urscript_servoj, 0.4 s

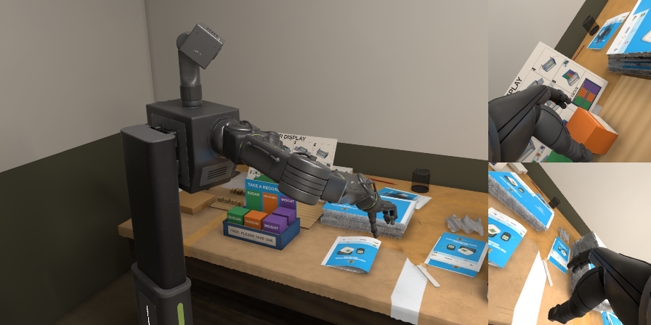R joints 85 108 -111 124 36 -28 40, 393 -459 1040, 19 -16 -97, 98 9 17, 67, tips 13 -1 104, 20 79 105, 5 79 105, -8 34 55, -18 32 50. L joints 65 36 -84 80 30 -60 62, 644 205 971, 7 15 -99, -99 -7 -8, 77, tips 12 5 104, 20 -84 105, 6 -84 105, -8 -34 55, -18 -33 50. Torso joints 858. Base. Camera -664 -1151 1672, 59 74 -33, 78 -63 -3
servoj([1.4884, 1.8830, -1.9453, 2.1676, 0.6260, -0.4954, 0.6976]) # right
rq_move(43) # right
set_thumb([0.013, -0.001, 0.104]) # right
set_index([0.020, 0.079, 0.105]) # right
set_middle([0.005, 0.079, 0.105]) # right
set_ring([-0.008, 0.034, 0.055]) # right
set_little([-0.018, 0.032, 0.050]) # right
servoj([1.1417, 0.6289, -1.4744, 1.3990, 0.5237, -1.0447, 1.0900]) # left
rq_move(12) # left
set_thumb([0.012, 0.005, 0.104]) # left
set_index([0.020, -0.084, 0.105]) # left
set_middle([0.006, -0.084, 0.105]) # left
set_ring([-0.008, -0.034, 0.055]) # left
set_little([-0.018, -0.033, 0.050]) # left
set_torso([0.858])
set_base([0.000, 0.000, 0.0000])

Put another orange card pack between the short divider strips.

servoj([1.4879, 1.8850, -1.9451, 2.1692, 0.6262, -0.4949, 0.6969]) # right
rq_move(44) # right
set_thumb([0.013, 0.000, 0.104]) # right
servoj([1.1146, 0.4968, -1.4404, 1.1235, 0.4848, -1.0551, 1.1906]) # left
rq_move(13) # left
set_thumb([0.013, 0.005, 0.104]) # left
set_index([0.020, -0.083, 0.105]) # left
set_little([-0.018, -0.033, 0.049]) # left
set_base([0.000, 0.000, -0.0005])
